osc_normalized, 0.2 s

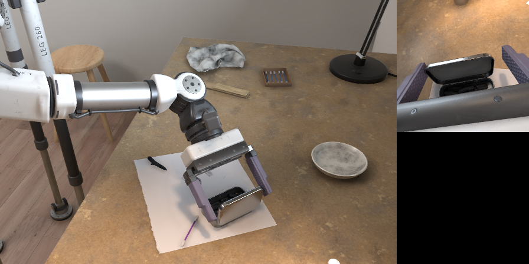R 886 187 64, 81 -12 -57, -15 -99 1, 110. Camera 1240 -197 592, -62 52 -59, 64 77 -1

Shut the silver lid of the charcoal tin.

[0.108, -0.017, 0.036, 0.029, 0.223, -0.004, -0.27]
